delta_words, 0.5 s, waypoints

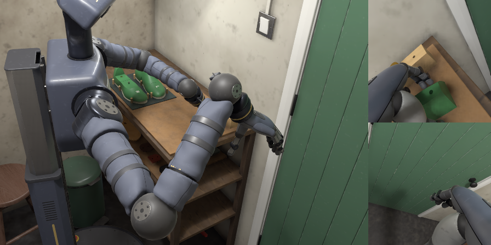R 208 604 768, 0 100 0, 96 0 27, 96, tips 15 -12 123, 21 106 124, 4 106 125, -13 107 122, -28 104 102. L 151 898 1286, 1 100 0, -88 1 -48, 66, tips 15 -6 125, 24 -86 126, 6 -87 125, -10 -40 66, -21 -39 59. Base. Camera 925, 3 57 82, 100 -5 0

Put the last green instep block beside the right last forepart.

R right 0 L left 1 down 2 near 1 tipaway 0 close 30t502473497i499512499m500513498r500500497l501500497
